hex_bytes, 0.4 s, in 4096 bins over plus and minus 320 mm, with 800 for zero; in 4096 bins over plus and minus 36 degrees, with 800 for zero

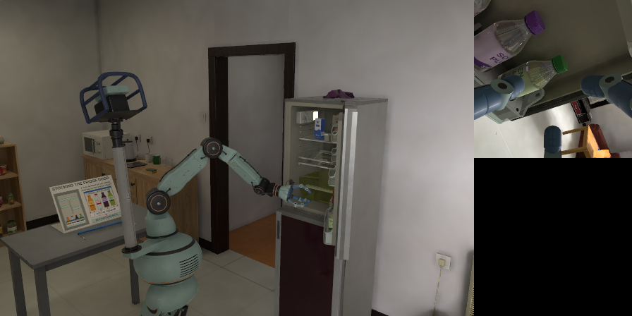R 359 635 1935, 90 15 -40, -27 -53 -81, 58, tips 0 -37 147, 32 18 147, -32 18 146. Base. Camera 1761, 0 21 98, 100 0 0

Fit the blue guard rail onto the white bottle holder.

7676B1636A6E78264E95B800800800800800800800800800800800800
